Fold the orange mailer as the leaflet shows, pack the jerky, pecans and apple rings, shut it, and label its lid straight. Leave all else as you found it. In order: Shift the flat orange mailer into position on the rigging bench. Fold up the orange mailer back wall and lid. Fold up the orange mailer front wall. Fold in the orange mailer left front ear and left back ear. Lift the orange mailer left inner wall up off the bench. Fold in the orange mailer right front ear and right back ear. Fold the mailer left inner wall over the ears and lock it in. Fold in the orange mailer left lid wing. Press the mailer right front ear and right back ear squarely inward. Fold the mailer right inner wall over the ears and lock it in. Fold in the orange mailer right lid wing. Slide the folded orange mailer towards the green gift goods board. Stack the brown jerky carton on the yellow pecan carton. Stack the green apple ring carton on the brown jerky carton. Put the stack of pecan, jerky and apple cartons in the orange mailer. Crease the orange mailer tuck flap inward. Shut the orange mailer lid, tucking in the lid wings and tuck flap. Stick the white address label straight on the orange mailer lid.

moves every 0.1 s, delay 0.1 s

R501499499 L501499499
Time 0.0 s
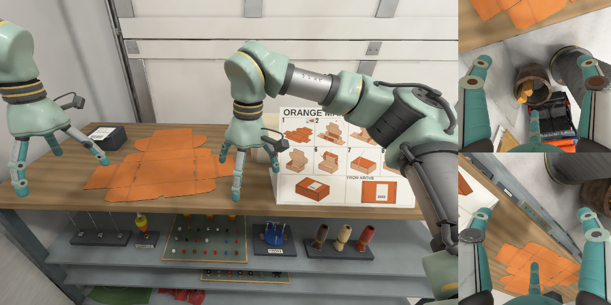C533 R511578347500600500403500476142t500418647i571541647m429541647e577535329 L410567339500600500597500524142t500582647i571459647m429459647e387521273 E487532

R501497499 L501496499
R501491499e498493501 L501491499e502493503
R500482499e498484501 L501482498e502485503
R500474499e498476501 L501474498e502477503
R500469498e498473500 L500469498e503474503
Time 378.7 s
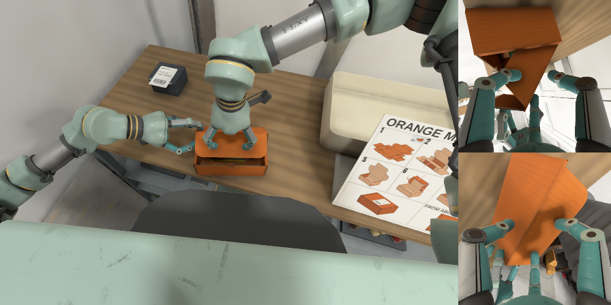C561 R503614326500600509496509400076t500454646i540523647m460524646e567524319 L476623337578554531453517587050t500533647i529483647m472483646e380601270 E505560

hold
hold
R501502496m500499501 Li499500500
R502504493500499500500 L501498499m501500499
R502505491 L497495500498499500500
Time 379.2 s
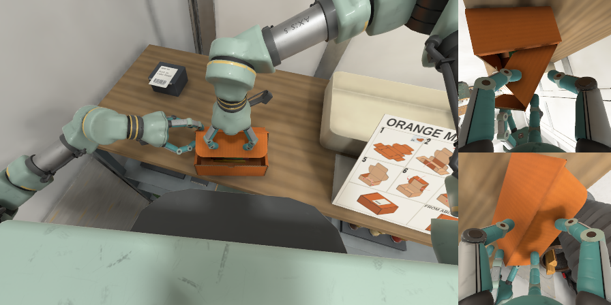C561 R504614326500600509496509400076t500454646i540523647m460523646e567524319 L476623337578554531454517587050t500533647i529483647m471483647e380601270 E505560

R502505491500498500500m501500500 L492491502495498500500
L487487506493498500500i498500500
R501501496 L486487511493498501500i499500500m499500500
L489489517492496502500i501500500
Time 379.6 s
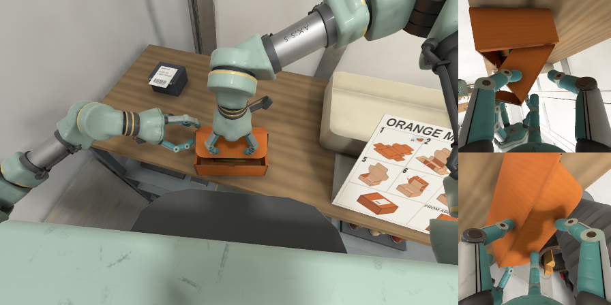C561 R504616323500600509498509400076t500454646i540523647m460523647e567525319 L473621338578556530452522585049t500533647i528483647m472483646e379598271 E505560

L494492520490493504500i501500500
L500495522489489506500
Rt500501500 L504497523488487508500
L505498524487486509500
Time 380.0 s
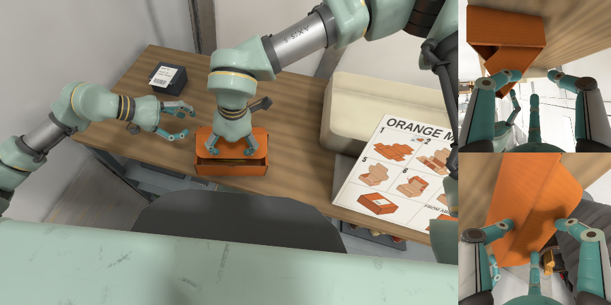C561 R504616323500600509498509400076t500453646i540523647m460523647e567525319 L470618345573562528444530578050t500533647i529483647m472483646e380595278 E505560

L505498524487485509500
Rt500502500 L505498525487485509500
L506498524488485508500
L506498524488485508500
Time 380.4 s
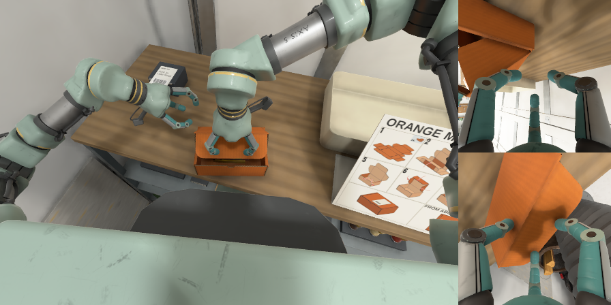C561 R504616323500600509498509400076t500453646i540523647m460523647e567525319 L471619355560575529428535560050t500533647i529483647m471483646e387593291 E505560

L506499523488486509500
L507500521487486509500
L509501518487486509500
L511503514488485509500
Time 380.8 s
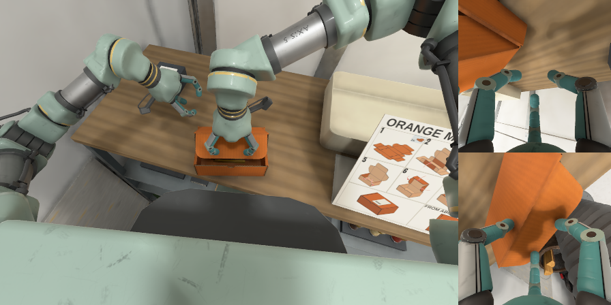C561 R504616323500600509498509400076t500454647i540523647m460523647e567525319 L473619364546585526415534539050t500533647i529483647m471483646e396589303 E505560

L513505510488485509500
L516507506488485509500
L518509503487485508500
L520511500487486508500e533488522
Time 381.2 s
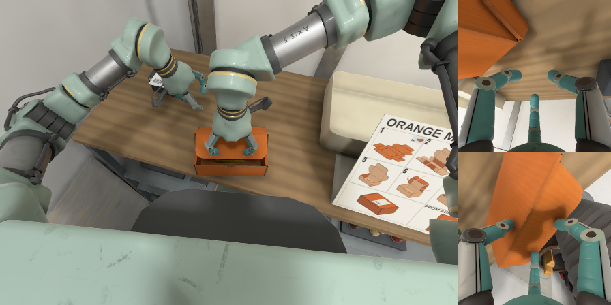C561 R504616322500600509498509400076t500454647i540523647m460523647e567525319 L477622369532593518406529516050t500533647i529483647m471483646e407585313 E505560

L521512497487486509500e533486521
L521512497488486509500e534487519
L521513496488486509500e536489517
L521513497488485508500e538489516
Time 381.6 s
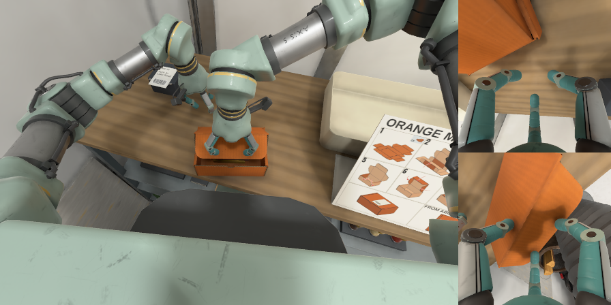C561 R504616322500600509498509400076t500454647i540523647m461523647e566525318 L484627368519598507402519494050t500533647i529483647m471483646e418580320 E505560

L521513497487485508500
L521513497487485508500
L521513496487486508500
Rt500502501 L521513496488486509500
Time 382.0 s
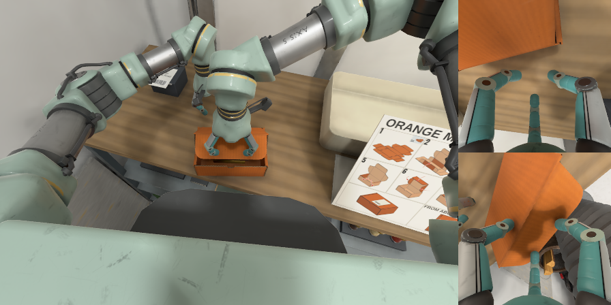C561 R504616322500600509498509400076t500454647i540523647m461523647e566525319 L491633367509599493404506473050t500533647i529483647m471483646e432578326 E505560

L520514496488487508500
Rt500502500m499500500 L517515495490488507500e543495503
L513517493493491505500
L507518492496495503500
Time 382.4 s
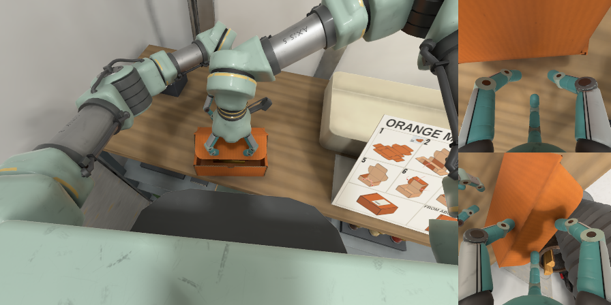C561 R504616322500600509498509400075t500455647i540523647m460523647e566525318 L498639366501597477410491457050t500533647i529483647m471483646e448576328 E505560

L503519490
L500514492
hold
hold
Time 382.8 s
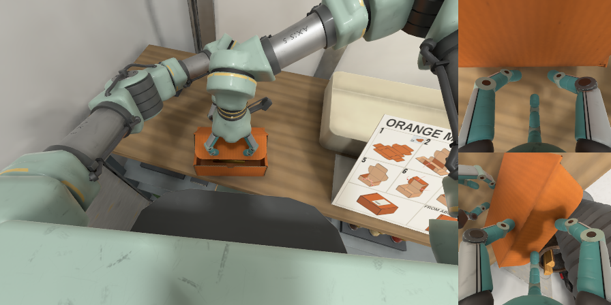C561 R504616322500600509498509400076t500455647i540523647m460523647e566525318 L500646363499596473412487454050t500533647i529483647m471483646e453579327 E505560

Rt500501499
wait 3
Rt500501500 L499498498
R499499498t500500501 L498498498
Rm501500500
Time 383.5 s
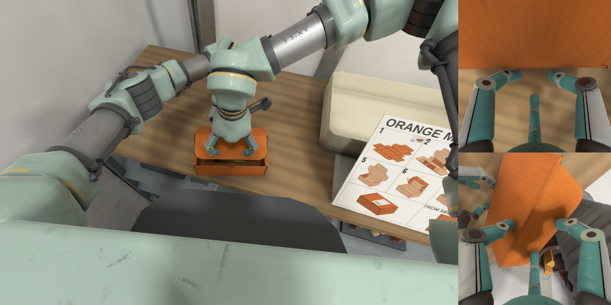C561 R504616322500600508498508400076t500455646i540523647m460523647e566525318 L499646363499596474412487454050t500533647i529483647m471483646e452579327 E505560

hold
hold
R500505499503500500500 L500499496
R499510499506501500500t500501499 L499499494
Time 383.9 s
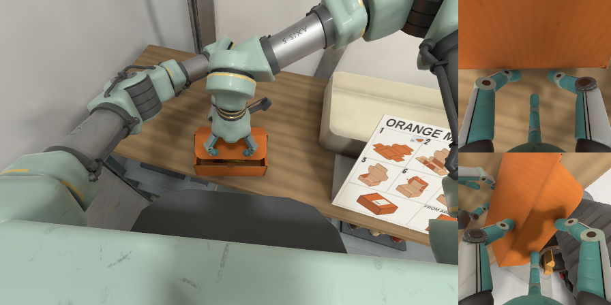C561 R503616322500600509498509400076t500454647i540523647m460523647e566525319 L499646363499596474412487454050t500533647i529483647m471483646e452579327 E505560

R499514499507500499500 L499499494
R499513501507500499500m500499500
R500513502506500500500m499499500
R501512502506500500500m499498500 Li501502500
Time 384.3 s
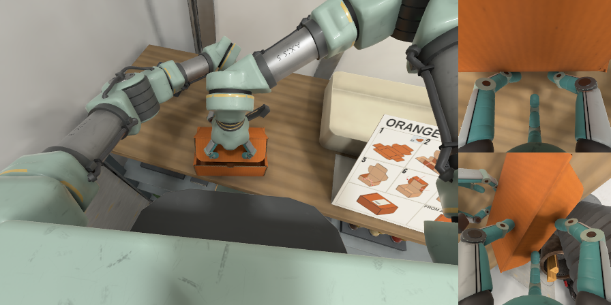C561 R503622323500598518498518402075t500454646i540523647m461524647e563528319 L499646362499596474412487453050t500533647i528482646m471483646e451580326 E505560

R501512502506500500500 Li502502500
R500511502506500500500 Li502503500
R500511501506501500500t500500501
R500510500506500500500
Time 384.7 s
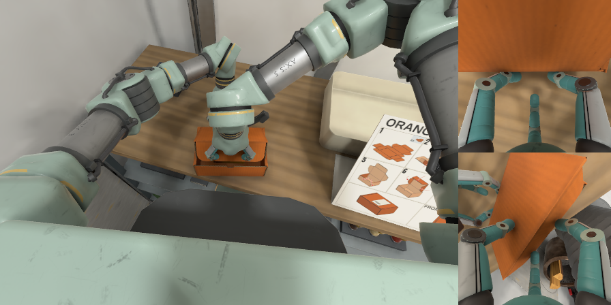C561 R503626324500597525498525403076t500454646i540523647m460524647e561530320 L499646362500596474412487453050t500533647i527482646m471483646e451580326 E505560

R501509499507500499500 Li503503500
R501508497507500499500m499498500
R500508496507501499500
R500508495507500500500m500498500 Li503504501
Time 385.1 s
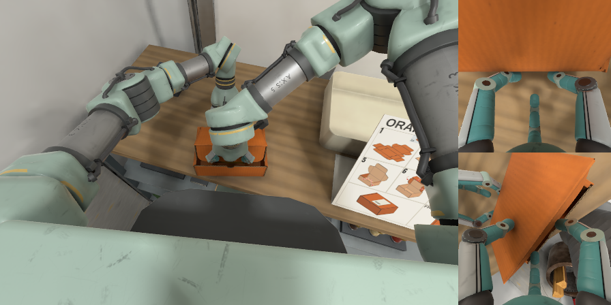C561 R503629324501594533498533406076t500454647i540523647m460523647e558532321 L499646362499596474413487453050t500533647i528483646m471483646e451580326 E505560

R500509496508500500500
R500509496508500500500
R501509496508501499500m500498500e485506501 Li503504500
R500507496507501499500e485506500
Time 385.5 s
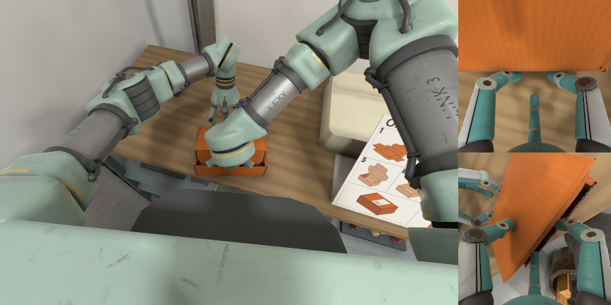C561 R503632323500591542498542409076t500454647i540523647m460523647e553534321 L499646362500596474413487453050t500533647i528483647m471483646e451580327 E505560

R500505497505500500500e491504500
R500503498502500500500t500501499m500497500
R501500500
hold
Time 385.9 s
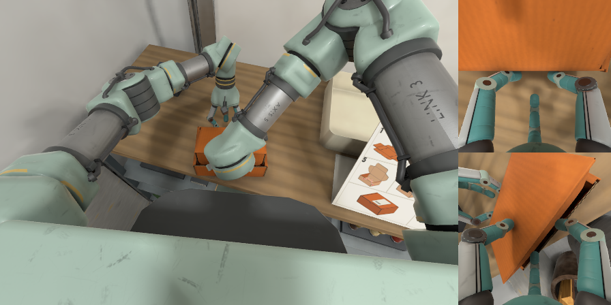C561 R503634322501588547498547412077t500453646i540523647m460523646e548536321 L499646362500596474413487453050t500533647i529484647m471483646e451580327 E505560

Rt500501500m501498500 Li503503499
hold
R501498499497501500500
R501496499490501500500 L500498497i503503500
R500493498484501500500
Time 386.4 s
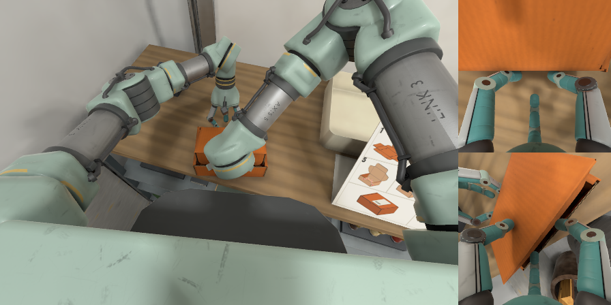C561 R503634322501589546498546411077t500454646i540523647m460523647e549535321 L499646362499596474413487453050t500533647i529484646m471483646e451580326 E505560

R500491498480501501500
R500492498479500501500
R500496497479500501500t500502501 Li502501501
R499500496482500501500 Li501500501
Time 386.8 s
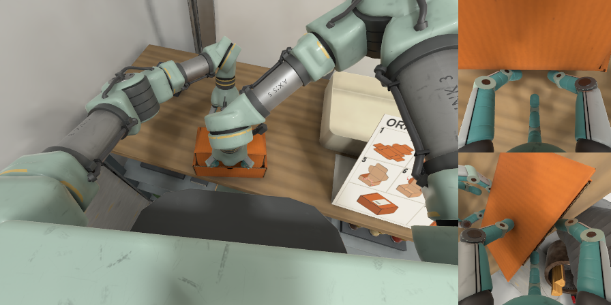C561 R503631322501597525497525403076t500454646i540523647m460523647e558534321 L499646362499596474412487453050t500533647i530486646m471483646e451580327 E505560

R499505495485500501500m500501500 Li500499500
R499508495489500501500 Li498498500
R499509495e500508501 Li498498500
R500509495e499507501
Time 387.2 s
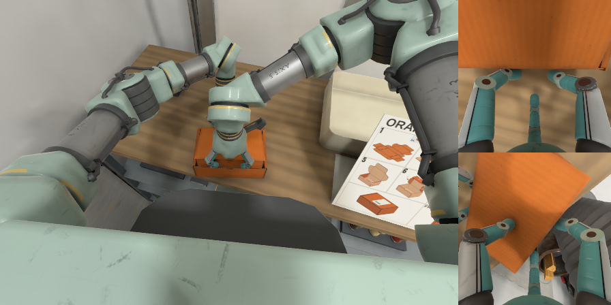C561 R503632320500600506497506400075t500454647i540523647m461522647e562537321 L499646361499596474412487454050t500533647i530485647m471483646e450580326 E505560

R500509495
R500509495 Li499500500
R500510496
R500508496t500502499
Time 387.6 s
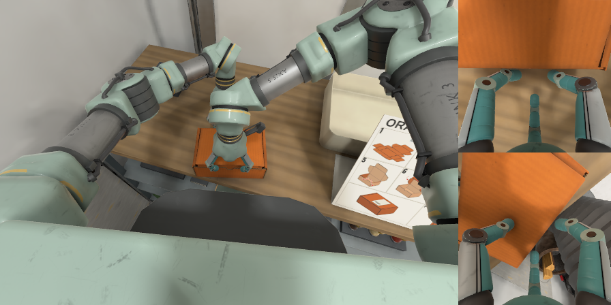C561 R503636319500600504497504400076t500454647i540523647m460522647e562539321 L499646361499597474412487454050t500533647i529484647m471483646e450580326 E505560

R500505497
hold
hold
R500502496505500500500 L500490505500501500500t500497500i497501500m502501500
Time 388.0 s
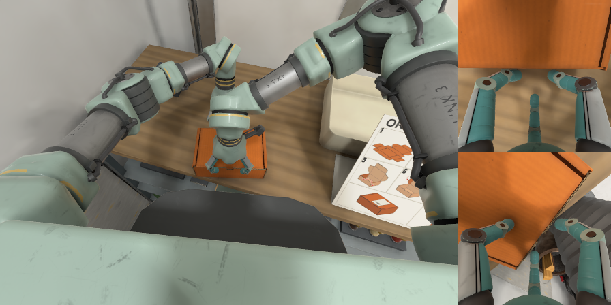C561 R503638319500600505497505400076t500454646i540523647m460522647e561541322 L499646361499596474412487454050t500533647i529484647m471483646e450580326 E505560

R500504495511500499500 L499480510501502500500t500489500i490505500m509505500
R499506493515501499500 L493471513502505499500t500488500i489506500m510506500
R499505494516501499500 L483468511504509498500t500488500i489506500m510506500
R499502495511501500500 L472465510506514496500t500494500i495503500m504503500
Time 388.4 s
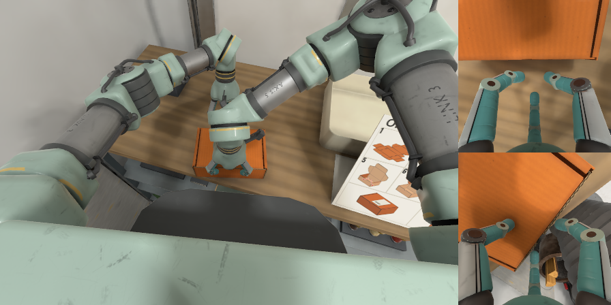C561 R503639318501599516497516401075t500454646i540523647m460523647e558541322 L498640365499597475411488456034t500524647i521487647m478487647e451576328 E505560

R499500498 L466463508508517494500t500496500i496502500m504503500
R499499505501502500500t500499500 L463461508508518494500t500497499i495503498m504502499
R499499511500504500500 L463461508508519494500t500492496i489507494m510506495
R499499517500506500500 L464463508508519494500t500500499i500501500m502500500
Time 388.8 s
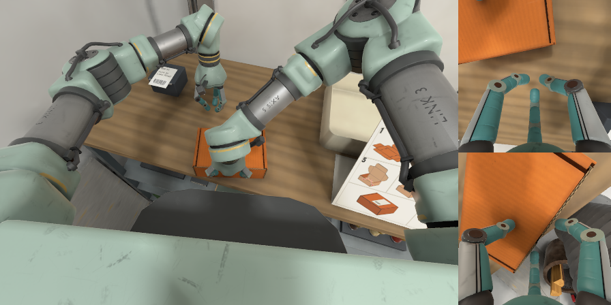C561 R502640318501597525495525403075t500455646i540523647m460523647e554541322 L487627369501599484403497474019t500517647i515491647m484491646e436568329 E505560

R499499521500507500500 L466465507508518494500t500502501
R499499524500508500500 L469470506509518495500
R499498526500509500500e500500500 L472476505510518495500i502498501m498499501
R500499527500510500500m500498500 L476483505511517495500
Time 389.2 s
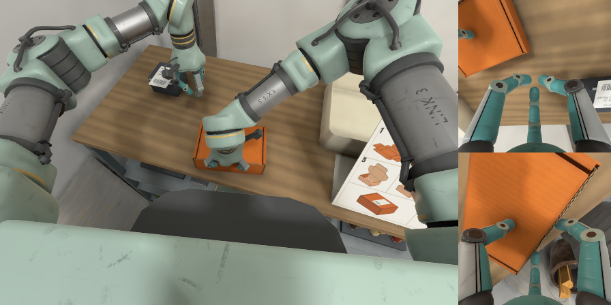C561 R502640326504597525487525404076t500454646i540523647m460524647e555542322 L474615373506600494400506498016t500516646i514493646m486492646e420560327 E505560

R501499527501510500500 L479489504511517495500
R502499526501510500500 L481492504511517495500
R503498526501510500500m500497500 L482492504512517494500
R504498527500510501500 L482492504512516494500
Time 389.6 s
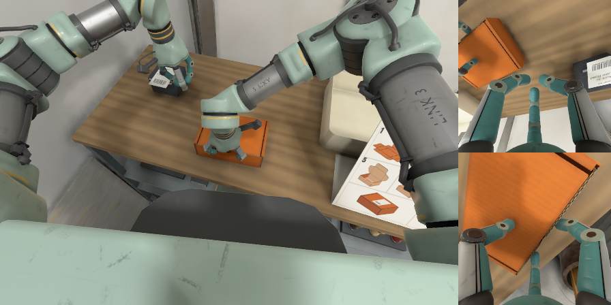C561 R502640336507597524475525406076t500454646i540523647m460524647e555542322 L466610375513599506403511522017t500517646i514492647m486491646e409559322 E505560

R505499526500510501500 L481492504512516494500
R506499526500510500500 L481493503512516495500
R505498524501509500500 L481492504512517495500
R503493515m501498500 L481493503512517495500
